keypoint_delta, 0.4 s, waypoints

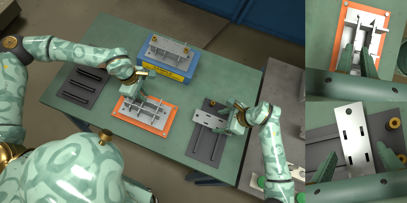R 312 804 246, -39 91 16, 39 0 92, 76. L 9 740 321, 41 90 -16, -39 1 -92, 17. Base. Camera 859, 5 92 38, 100 -5 0

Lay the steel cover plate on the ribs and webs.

R499500500501500500501500500 L357472542498501500498501500 B500500500
